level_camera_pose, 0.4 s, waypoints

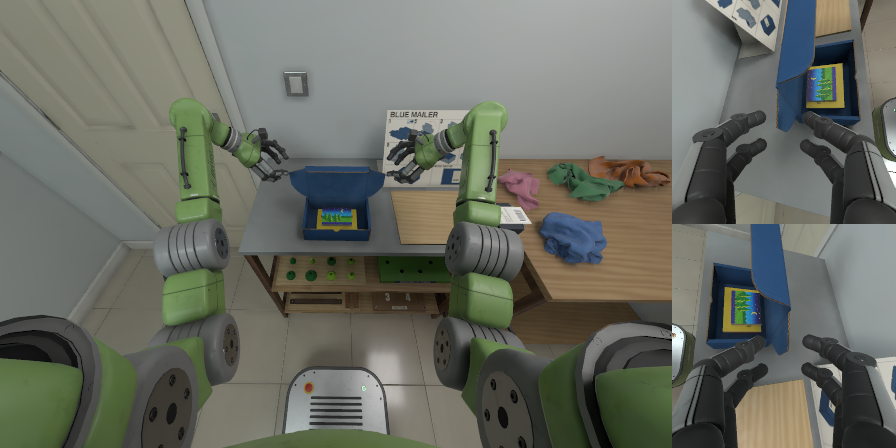R 184 449 571, -59 74 31, 10 -32 94, 41, tips 18 -28 146, 18 29 146, -18 28 146, -18 -28 146. L -174 447 575, 60 75 30, 7 32 -95, 40, tips 19 28 147, 18 -28 146, -18 -28 147, -18 28 147. Base. Camera 1540, 0 79 61, 100 0 0
R546612393441574531510468594041t500500500i500500500m500500500r500500500 L457612394560575530507532405040t500500500i500500500m500500500r500500500 B500500500

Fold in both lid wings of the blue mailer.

R543622397442579522513483598041 L459621398558579520511517402040r500501500
